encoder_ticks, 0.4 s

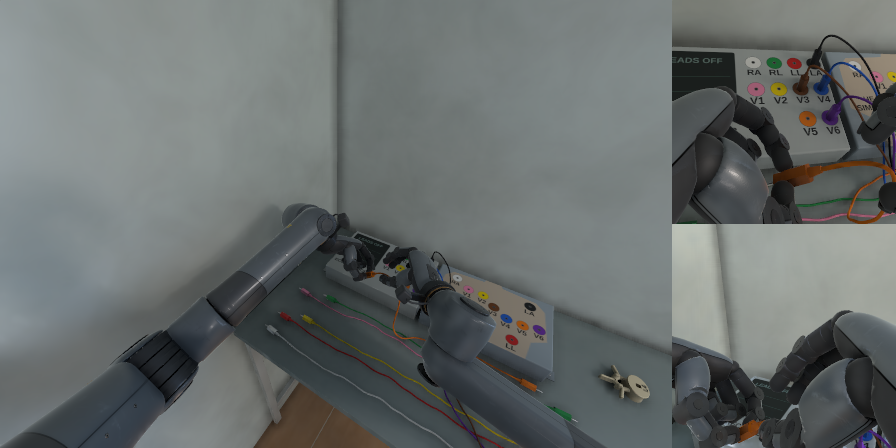R joints 8 45 -39 124 -16 -48 104, 568 -101 213, 50 54 -68, 86 -37 34, 23, tips 17 27 124, 25 67 124, 6 67 124, -13 40 67. L joints 46 18 -33 78 66 -74 37, 604 -60 149, -51 -49 -71, -85 40 34, 0, tips 17 -34 108, 25 -57 109, 6 -45 64, -14 -43 57. Torso joints 619. Base. Camera 137 3 667, 79 2 -61, 3 -100 0
2143,2561,1607,3464,1871,1503,3228,23,17,27,124,25,67,124,6,67,124,-13,40,67,2574,2247,1667,2933,2793,1209,2466,0,17,-34,108,25,-57,109,6,-45,64,-14,-43,57,619,0,0,2048

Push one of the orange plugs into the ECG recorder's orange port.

2143,2562,1607,3464,1872,1503,3228,23,17,26,123,25,67,124,6,67,124,-13,41,66,2569,2250,1667,2946,2791,1206,2473,0,20,-43,103,24,-46,102,6,-45,64,-13,-43,57,619,0,0,2048
